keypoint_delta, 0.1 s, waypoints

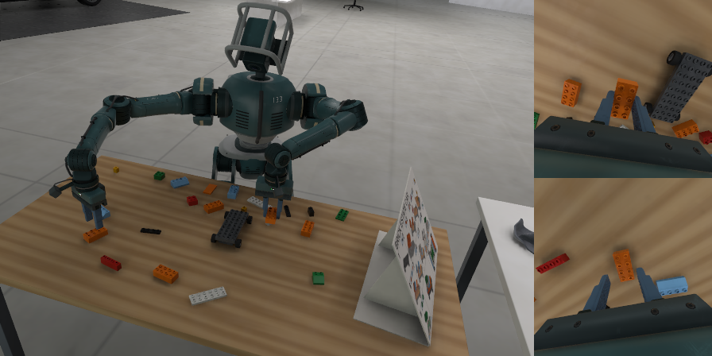R -470 765 986, 2 100 0, -77 1 64, 47. L 71 740 1045, 0 100 1, -99 0 15, 31. Base. Camera 828, 4 50 86, 100 -7 0

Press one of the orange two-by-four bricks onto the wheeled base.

R500500500 L417499504529499495469499503 B500500500
